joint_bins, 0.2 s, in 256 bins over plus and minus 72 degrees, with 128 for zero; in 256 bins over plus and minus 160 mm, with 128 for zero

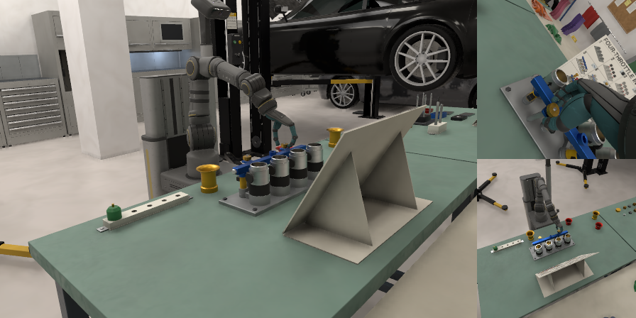R joints 30 -12 26 117 23 41 -31, 448 31 122, -1 -1 -100, 97 24 -2, 31, tips 13 17 104, 18 61 105, 3 61 105. Torso joints 430. Base. Camera 1188 -921 419, -68 68 -28, 71 70 -4

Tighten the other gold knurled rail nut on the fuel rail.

125 143 119 113 138 154 81 100 128 128 128 128 128 128 128 128 128 128 128 128 128
